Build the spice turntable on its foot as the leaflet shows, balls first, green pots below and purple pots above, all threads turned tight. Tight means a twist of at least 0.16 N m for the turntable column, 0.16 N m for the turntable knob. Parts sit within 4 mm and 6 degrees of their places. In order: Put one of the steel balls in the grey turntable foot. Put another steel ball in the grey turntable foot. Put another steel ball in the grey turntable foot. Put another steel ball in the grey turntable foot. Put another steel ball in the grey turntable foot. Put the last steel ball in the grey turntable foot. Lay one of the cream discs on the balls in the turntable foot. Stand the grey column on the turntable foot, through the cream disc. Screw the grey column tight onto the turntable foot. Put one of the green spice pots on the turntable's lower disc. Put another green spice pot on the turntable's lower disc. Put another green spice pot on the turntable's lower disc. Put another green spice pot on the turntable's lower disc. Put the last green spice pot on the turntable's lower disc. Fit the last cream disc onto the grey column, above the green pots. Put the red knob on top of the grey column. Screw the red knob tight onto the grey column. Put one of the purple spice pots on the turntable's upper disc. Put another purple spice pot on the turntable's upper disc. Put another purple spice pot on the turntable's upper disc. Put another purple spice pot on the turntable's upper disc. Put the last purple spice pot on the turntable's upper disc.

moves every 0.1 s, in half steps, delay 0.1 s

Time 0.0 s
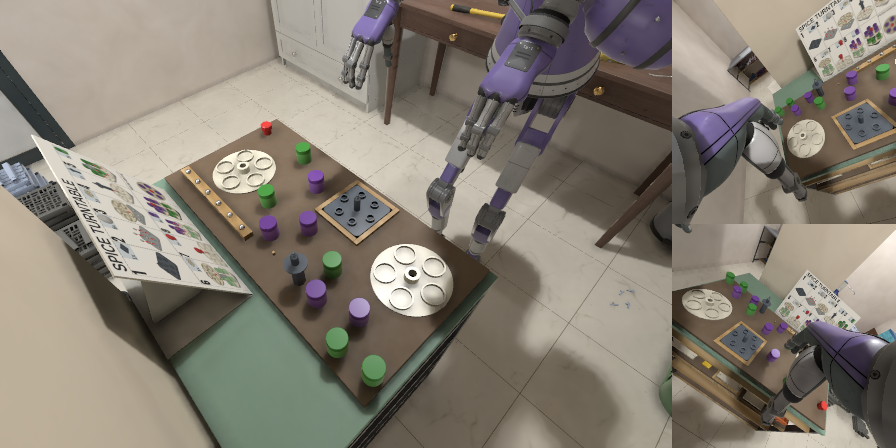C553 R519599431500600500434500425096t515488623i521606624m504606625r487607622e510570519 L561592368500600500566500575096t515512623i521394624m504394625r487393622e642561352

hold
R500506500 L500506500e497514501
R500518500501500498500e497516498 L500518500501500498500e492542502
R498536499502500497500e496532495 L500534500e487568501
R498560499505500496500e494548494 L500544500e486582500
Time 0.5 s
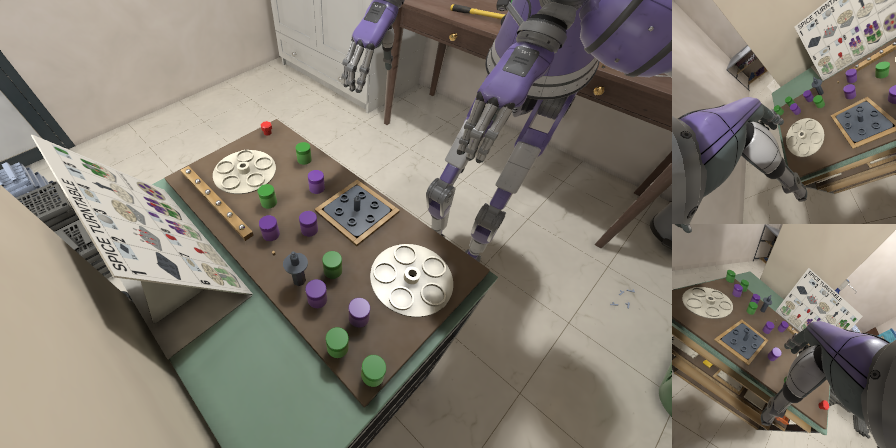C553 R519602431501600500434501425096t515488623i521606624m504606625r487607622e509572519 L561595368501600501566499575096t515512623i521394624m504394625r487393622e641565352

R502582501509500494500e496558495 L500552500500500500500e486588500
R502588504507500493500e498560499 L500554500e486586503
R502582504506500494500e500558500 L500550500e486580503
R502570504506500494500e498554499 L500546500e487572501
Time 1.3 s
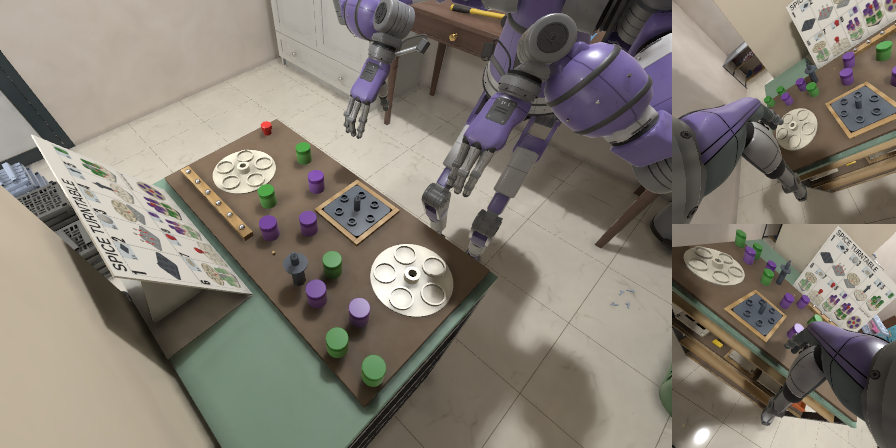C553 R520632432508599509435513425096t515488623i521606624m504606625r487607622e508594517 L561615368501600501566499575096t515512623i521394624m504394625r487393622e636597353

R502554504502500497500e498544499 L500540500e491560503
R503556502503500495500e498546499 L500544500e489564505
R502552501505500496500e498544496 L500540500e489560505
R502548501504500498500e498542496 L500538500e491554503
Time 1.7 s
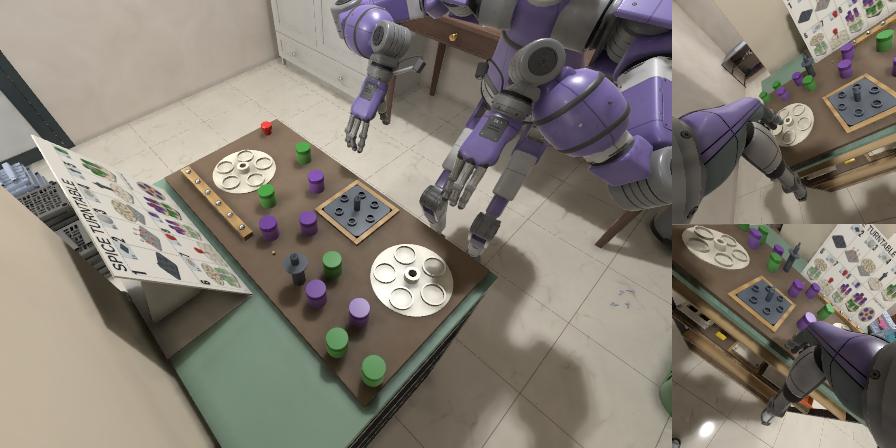C553 R521644433511599512435516426096t515488623i521606624m504606625r487607622e508603517 L561623368501600501566499575096t515512623i521394624m504394625r487393622e634610353

R502546501504500498500e498542499 L500538500499500502500e493546500
R501536503e497538498 L500530500e493534496
R502524501501500498500e497528498 L500518500e493522493
R500510500
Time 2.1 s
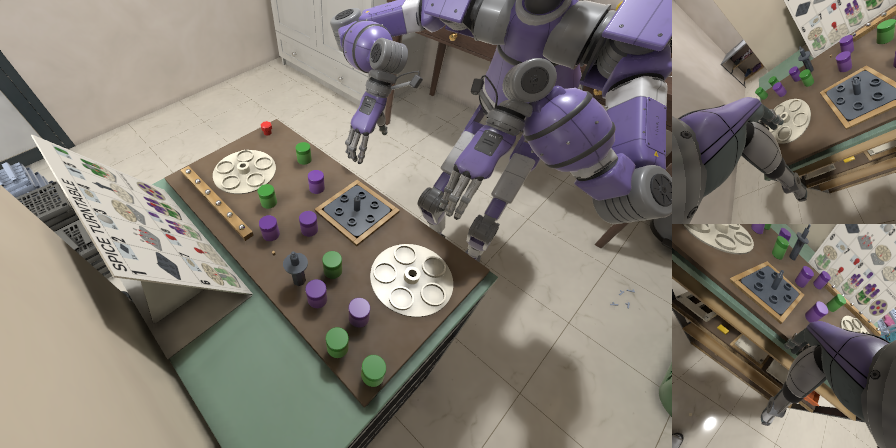C553 R521653433512598514435519426096t515488623i521606624m504606625r487607622e507612516 L561630368500600500566500575096t515512623i521394624m504394625r487393622e633620353

hold
hold
hold
hold
hold
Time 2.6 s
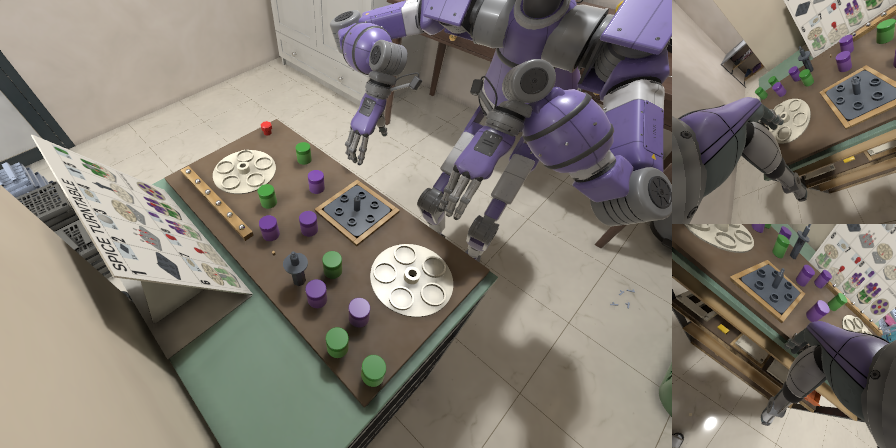C553 R521653433513598514435519426096t515488623i521606624m504606625r487607622e507613516 L561630368500600500566500575096t515512623i521394624m504394625r487393622e632621353

Ri498500500m500487500r500495501
Ri496500500m500461491r500472499
Ri495500500m501443468r501440477
R500500500m502453453r502441452
Ri498500500m502476459r505466451
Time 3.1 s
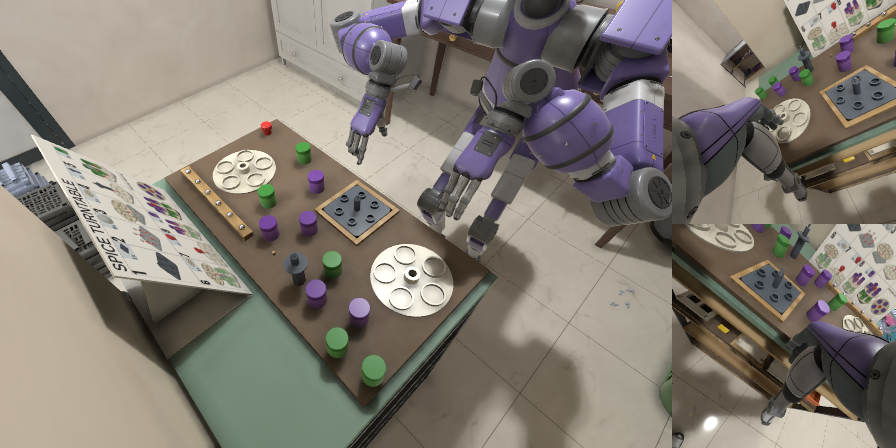C553 R521653433513598514435519426083t515488623i517606624m504567615r485575619e507613516 L561630368500600500566500575096t515512623i521394624m504394625r487393622e632621353

Rr502491467
hold
Rr500500494
R498496499t500504501i499496501 L506498492
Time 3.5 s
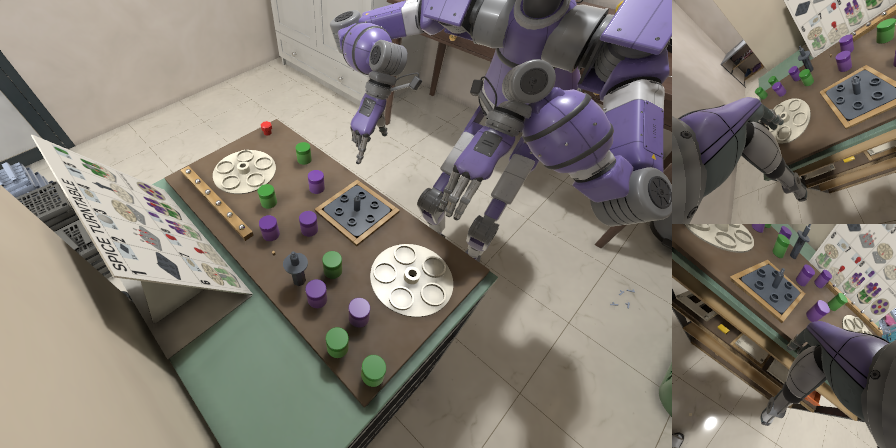C553 R521653433513598514435519426071t515488623i516605624m506543575r490540569e507613516 L561630368500600500566500575096t515512623i521394624m504394625r487393622e632621353

R493484493498500503500t500510501i499490501 L518492476499504502500e537478484
R486470486495500504500t500511501i500489501 L535486458499508502500e571458473
R482456481494500506500t500512500i500488497 L553482439500512500500e600446473
R477450477493500507500t500511495i500487489 L563478424500514500500e614456485
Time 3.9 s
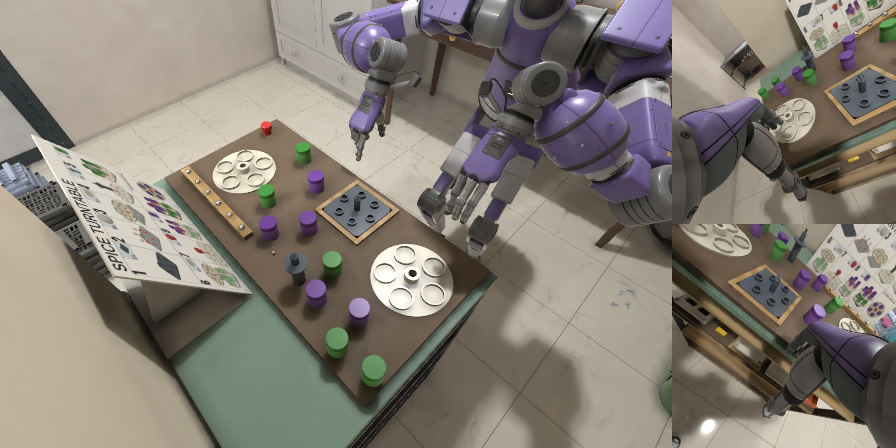C553 R519650432511599512435517426058t515497624i515596625m506543575r490541566e507613515 L564629364500600500568501573096t515512623i521394624m504394625r487393622e640617350

R474446473493500507500t500512488i501486483 L567476417500516500500e618464497
R474444473493500507500t500512483i501489486 L570478417500516500500
R473444475493500507500t501509487i502490493 L570478417500516500500
R475448476492500509500t501511492i501490498 L569476418500518500500e588478520
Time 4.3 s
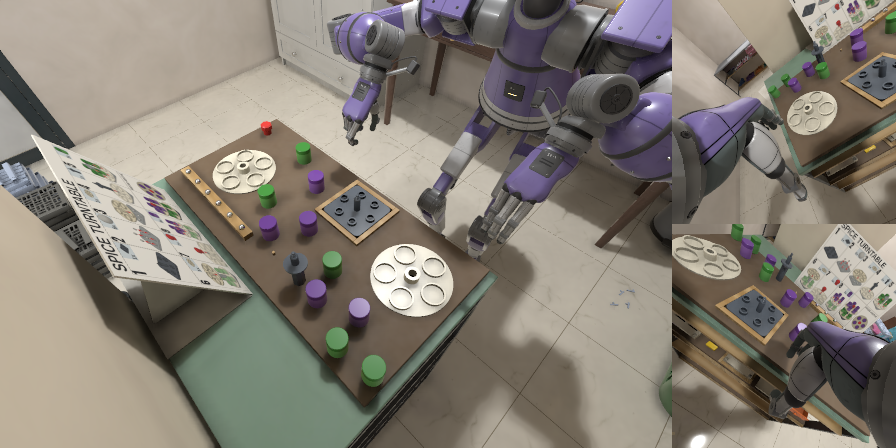C553 R514638426506600507435509425034t516512614i516578609m506543575r490541566e504612510 L578624347500600500576500565096t515512623i521394624m504394625r487393622e664608349

R478452478493500507500t501510497i501489499 L569476414500518500500
R483462482494500506500t501511499i500495500 L567478417500518500500
R486468486495500504500t501508500i501495500 L567476417500516500500
R489478491496500502500t500499500i501497499m500500499 L562478426500514500500
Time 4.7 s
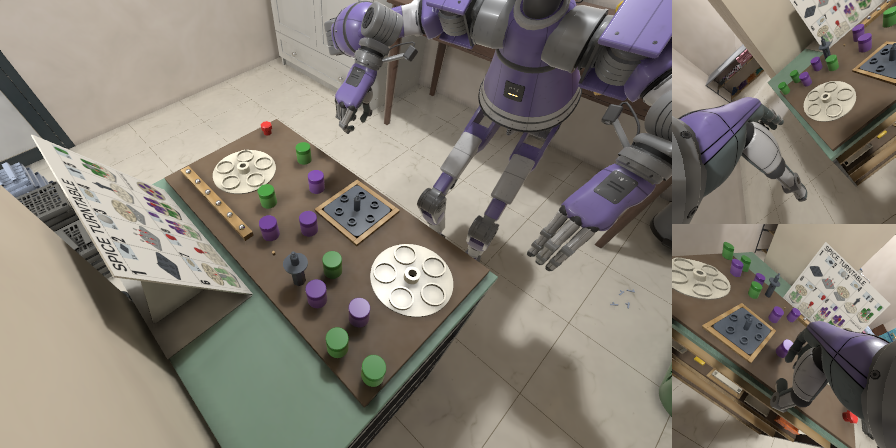C553 R509628422501600502434502425016t517524606i517567608m506543574r490541566e502611505 L593619329500600500584500555096t515512623i521394624m504394625r487393622e680603353

Rt499495500i500499500m500501500 L554484437500512500500
R497498498t500499500i500499500 L546486446498510499500
Rt501503500 L535488458498506499500
L522492474500504500500
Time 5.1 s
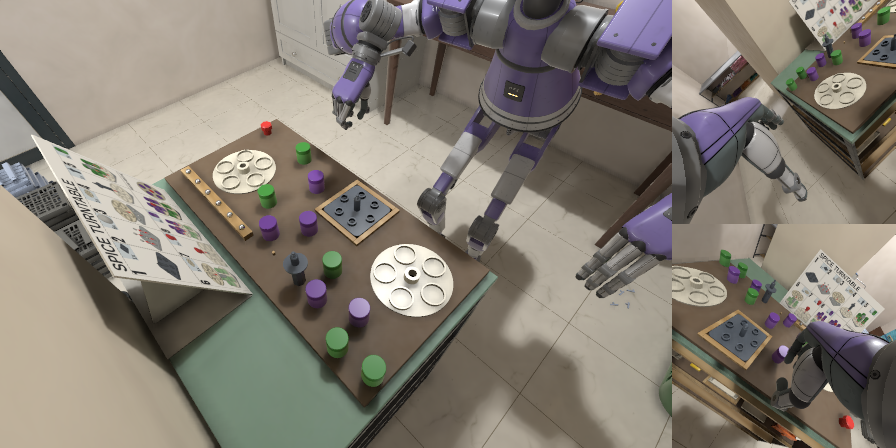C553 R508625420500600500434500425015t517524607i518565608m506544574r490541566e502610503 L604615315499600500588500547096t515512623i521394624m504394625r487393622e686599355

Rt500503499i500497499 L511498488
Rt500509496i501491496m500499497r500500498 L502500497
Rt500501500i500499500m500499500r500499500
Rt500500501i499503501r500500501
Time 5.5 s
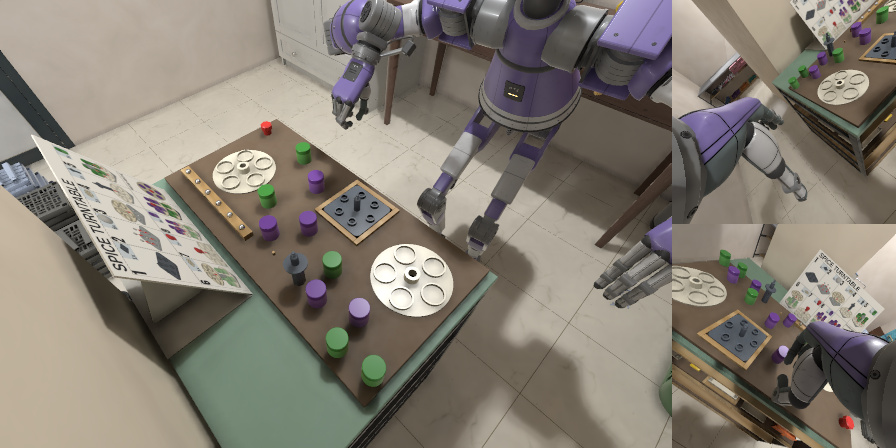C553 R508625420500600500434500425008t517530605i518561607m506544574r490541565e502610503 L607614312499600500589501545096t515512623i521394624m504394625r487393622e687599355

hold
R504500498500498500500
R508502496499494497500
R513506492499490494500
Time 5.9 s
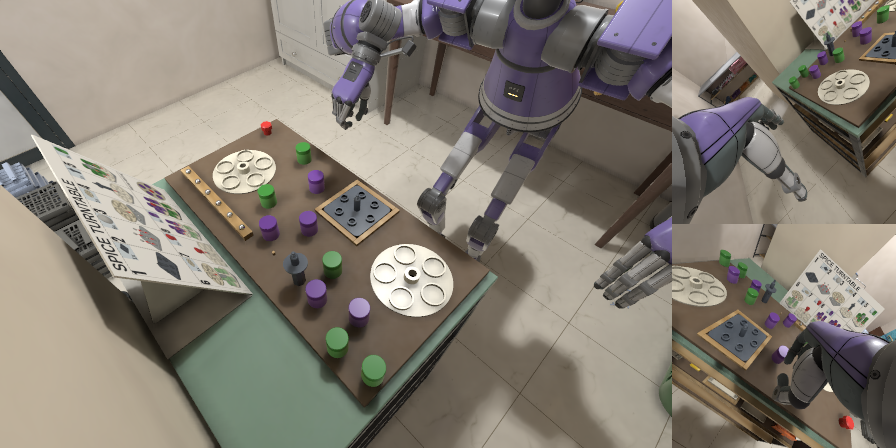C553 R508625420500600500435500424009t517530606i518564607m506543574r490540566e502610503 L607614312499600500589500545096t515512623i521394624m504394625r487393622e687599355

R518508488499484490500e501494503
R526508483499480487500e498488503
R531506482496476485500e499490504
R535504480493474481500e500494507
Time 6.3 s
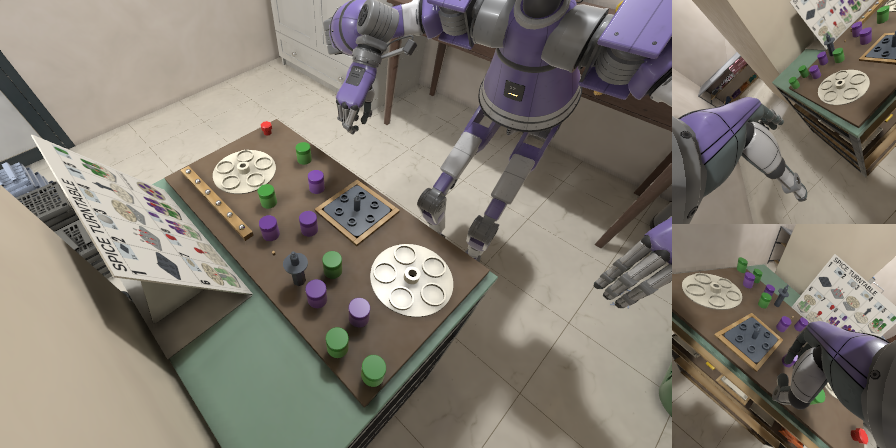C553 R512627418507600500443504418009t517530606i518564608m506543574r490540566e502609503 L607614312499600500589501545096t515512623i521394624m504394625r487393622e687599355

R540502476491470477500e499492509
R545498475487470472500e499490509
R547490473484470470500e499490509
R548480472479472467500e499488512
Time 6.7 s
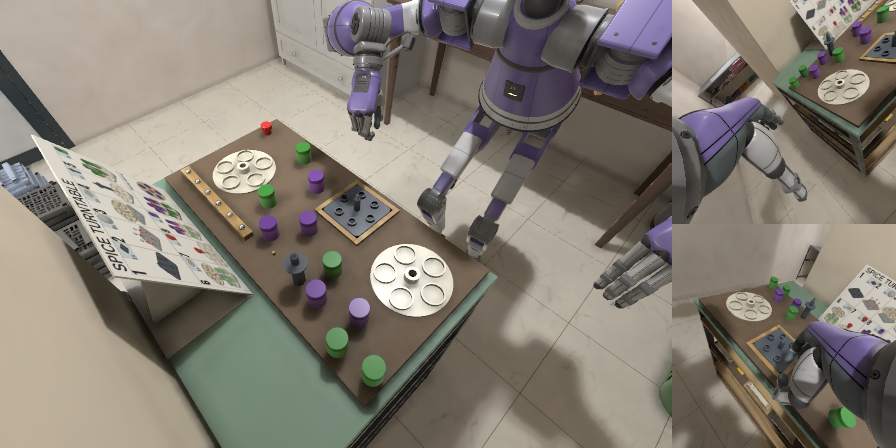C553 R521627413523597497463506407009t517530606i518564608m506543574r490540566e501608504 L607614312500600500589500545096t515512623i521394624m504394625r487393622e687599355

R543470468474474463500e499486512
R538460465466478461500e501486513
R526448462463486458500e501488513
R509436458458496458500e501486510
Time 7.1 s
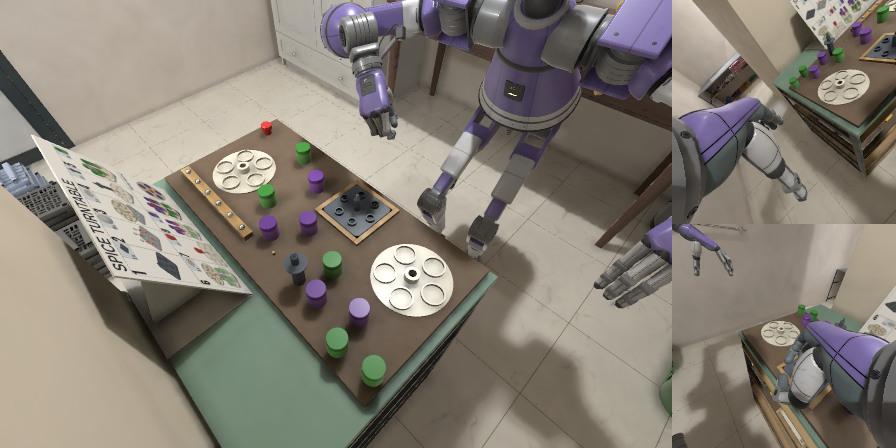C553 R531621406548587487482495402009t517530606i518564608m506543574r490540566e501605506 L607614312499600500589501545096t515512623i521394624m504394625r487393622e687599355

R487426455455508456500e501486513
R463422454456520451500e502488516
R440420453463534437500e502492511
R420430447476548407500e501498503
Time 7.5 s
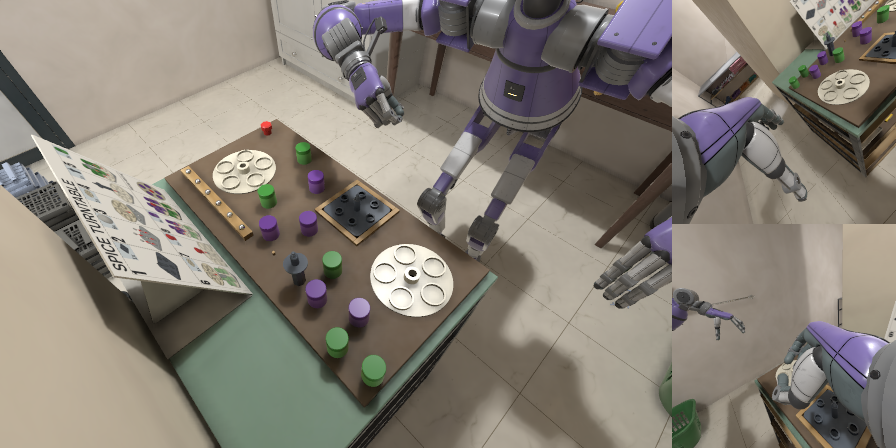C553 R530605395571559462473472408009t517530606i518564608m506543574r490540566e501602508 L607614312499600500589500545096t515512623i521394624m504394625r487393622e687599355

R415452448493550377500
R422480455505538366500
R431500463509530364500
R435512468508524366500
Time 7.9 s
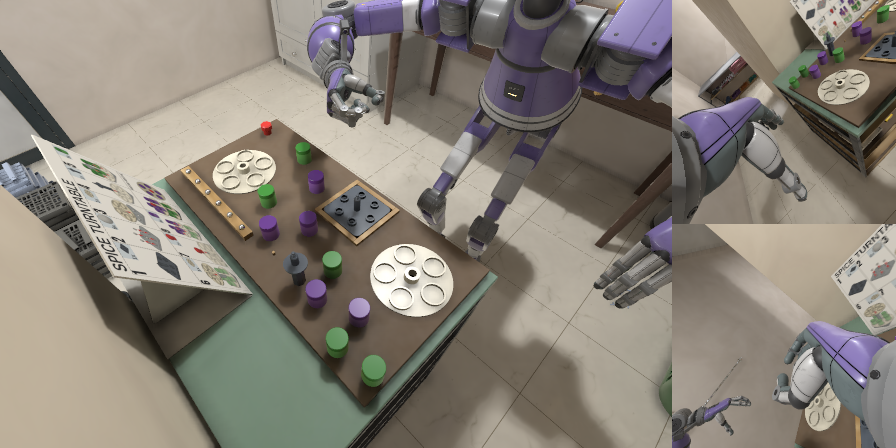C553 R514592384575495434434505425009t517530606i518564608m506543574r490540566e501604507 L607614312500600500589500545096t515512623i521394624m504394625r487393622e687599355

R437518472504522364500
R443520474502518360500
R455518477498516359500e498514477
R466522479495516352500e498512474
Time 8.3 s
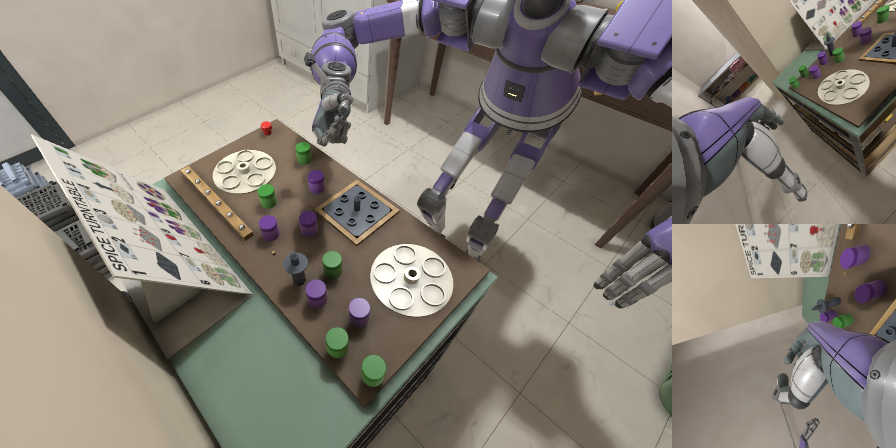C553 R499592378530442424461565435009t517530606i518564608m506543574r490540566e501609504 L607614312500600500589500545096t515512623i521394624m504394625r487393622e687599355

R476530482495516352500e497510472
R483544486497516354500e498506474
R483558493501522359500
R472564506507528367500
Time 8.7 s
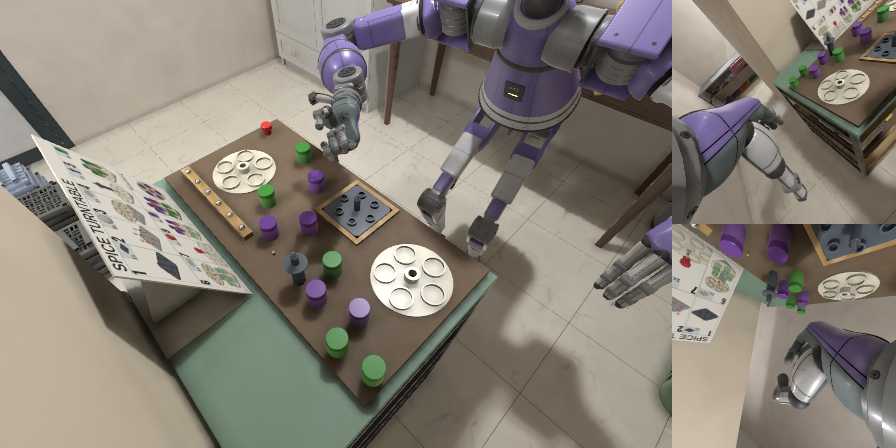C553 R490599374455449427531567433009t517530606i518564608m506543574r490540566e501611498 L607614312500600500589500545096t515512623i521394624m504394625r487393622e687599355

R458566520512534385500e494484491
R447560532514540399500e492476497
R448552542515542409500e493474500
R459544547515540416500e494474506
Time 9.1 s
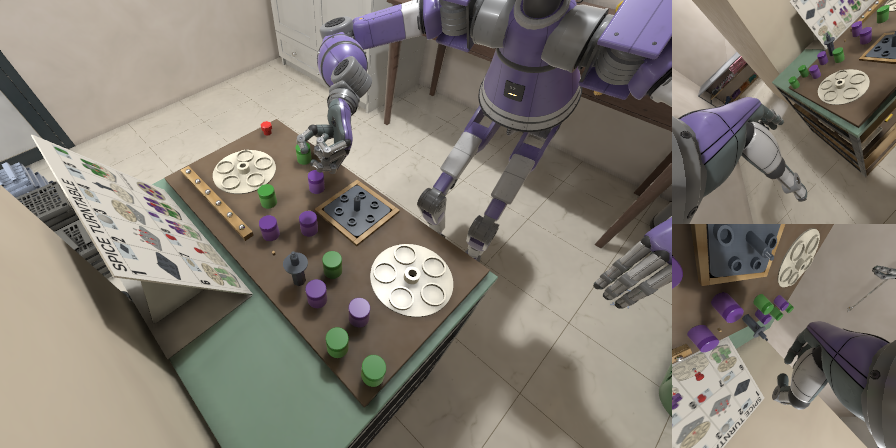C553 R480615378418512443557529424009t517530606i518564608m506543574r490540566e500609496 L607614312500600500589500545096t515512623i521394624m504394625r487393622e687599355

R469538549513540420500e496478507
R483530547512538424500e496476507
R497520544512536431500
R506512542511532437500
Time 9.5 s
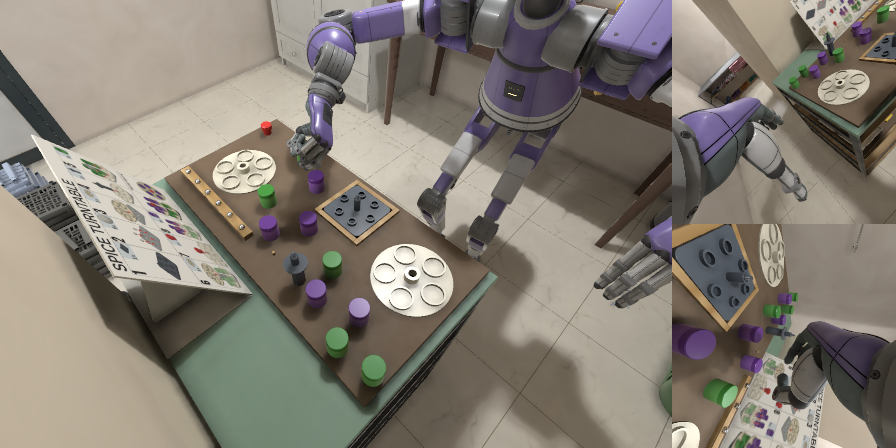C553 R474626389428563470544507410009t517530606i518564608m506543574r490540566e499604497 L607614312499600500589501545096t515512623i521394624m504394625r487393622e687599355

R512506539508530441500e498482506
R513500535508526445500e498482503
R515496532508526448500e498484503
R516494527508524455500e498484503
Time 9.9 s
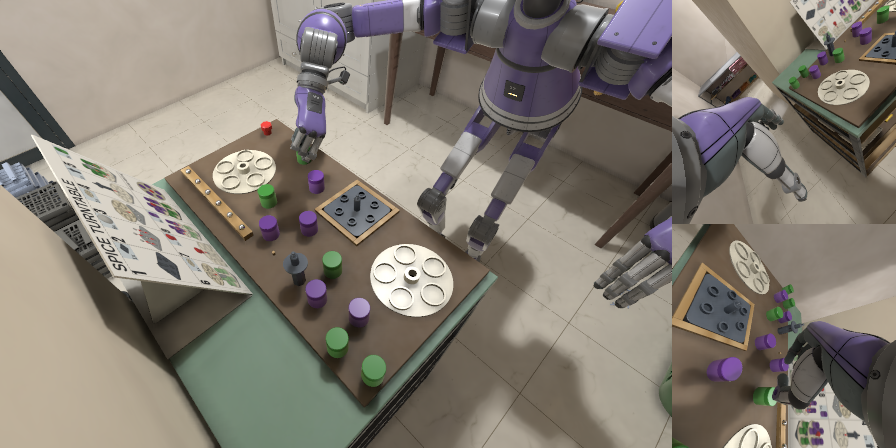C553 R477628398458590488523498403009t517530606i518564608m506543574r490540566e499600498 L607614312499600500589501545096t515512623i521394624m504394625r487393622e687599355

R511492524508522460500
R508490520506522463500
R506490516504520469500
R504490512504516476500
